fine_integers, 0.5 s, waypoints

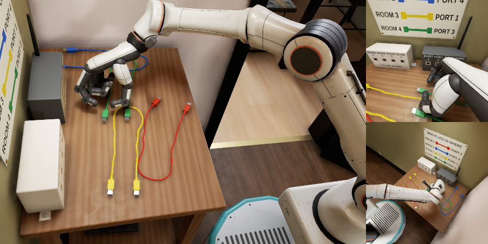R 659 -398 28, 9 51 -85, 98 -21 -3, 17, tips 24 40 155, 25 94 157, 9 62 106, -14 57 94, -30 55 85. Base. Camera 673 212 717, -25 -60 -76, -96 21 16
65898,-39797,2800,-21270,-16981,-5744,1666,2430,3977,15453,2459,9375,15654,879,6172,10552,-1403,5704,9385,-3044,5538,8465,0,0,0

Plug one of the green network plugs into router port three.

65354,-39474,1200,-21219,-17025,-5859,1612,2461,4018,15453,2456,9231,15657,865,6213,10536,-1412,5692,9365,-2997,5543,8322,-2,14,6
